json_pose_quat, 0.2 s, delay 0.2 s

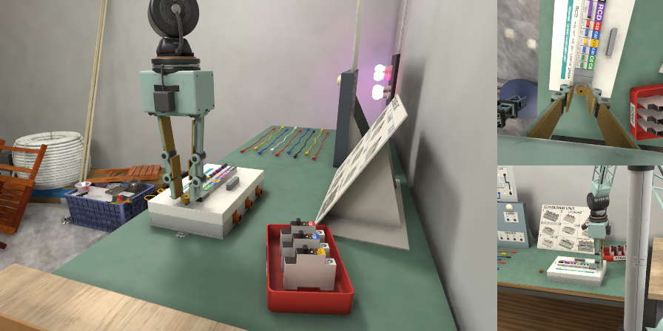R 598 450 947, 1 0 -100, 100 2 1, 32. Base. Camera 937 -92 1202, -32 89 -31, 94 34 0
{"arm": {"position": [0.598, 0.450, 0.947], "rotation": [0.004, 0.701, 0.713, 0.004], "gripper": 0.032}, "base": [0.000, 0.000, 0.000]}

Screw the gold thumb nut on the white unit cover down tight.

{"arm": {"position": [0.608, 0.443, 0.946], "rotation": [0.000, 0.702, 0.712, 0.001], "gripper": 0.031}}
